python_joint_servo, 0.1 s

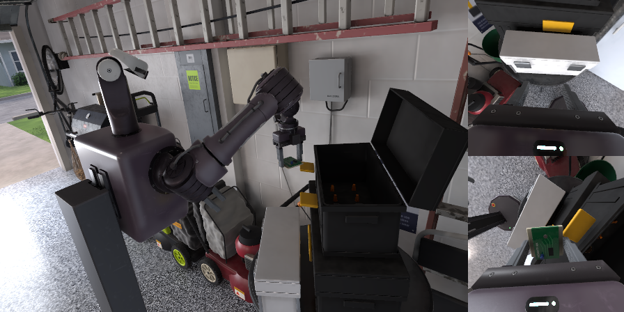R joints 129 26 -128 85 -74 36 -106, 550 -190 1274, 0 0 -100, 93 -38 0, 69. L joints 74 59 -99 136 -35 -27 -94, 368 32 1116, 32 -56 -77, -87 -50 0, 68. Torso joints 932. Camera -305 -782 1749, 64 66 -38, 68 -73 -12
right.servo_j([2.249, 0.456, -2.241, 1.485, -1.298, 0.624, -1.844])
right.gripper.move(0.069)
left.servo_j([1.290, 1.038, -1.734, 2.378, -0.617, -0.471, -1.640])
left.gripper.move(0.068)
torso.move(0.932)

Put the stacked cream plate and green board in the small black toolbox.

right.servo_j([2.285, 0.518, -2.309, 1.438, -1.330, 0.640, -1.866])
right.gripper.move(0.063)
left.servo_j([1.290, 1.038, -1.733, 2.378, -0.618, -0.471, -1.639])
